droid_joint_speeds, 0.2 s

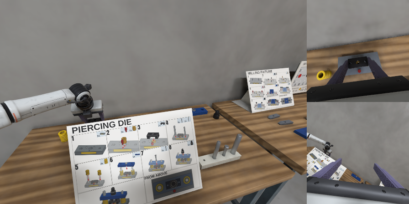R joints 66 47 3 139 -93 80 7, 371 -129 1395, 67 74 -7, 69 -59 42, 128. L joints 74 77 -78 84 -118 68 55, 530 613 960, 36 34 -87, 68 -73 -1, 74. Torso joints 401. Base. Head 28 28. Camera 151 43 1398, 78 41 -47, 47 -88 0

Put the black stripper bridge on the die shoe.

[0.00, 0.00, 0.01, 0.00, 0.00, 0.00, 0.00, 0.00, -0.09, -0.03, -0.03, -0.06, -0.02, -0.12, 0.03, 0.50, 0.000, 0.000, 0.000, 0.00, 0.00, 0.00]
